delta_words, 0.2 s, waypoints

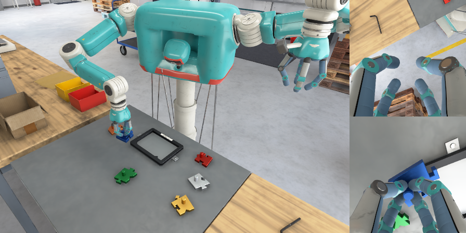R -219 596 749, -1 100 0, 93 1 -36, 7, tips 0 -10 122, 11 0 123, 0 11 123, -10 0 123. L 325 265 540, 0 100 0, -90 0 43, 35, tips 0 24 123, 24 0 123, 0 -24 123, -24 0 123. Base. Camera 680, 0 57 82, 100 0 0

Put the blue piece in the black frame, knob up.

R right 24 up 5 away 14 cw 21 close 7t500518488i473500480m500473480r526500481 L right 0 open 1t500501500i500500500m500500500r500500500 B500500500
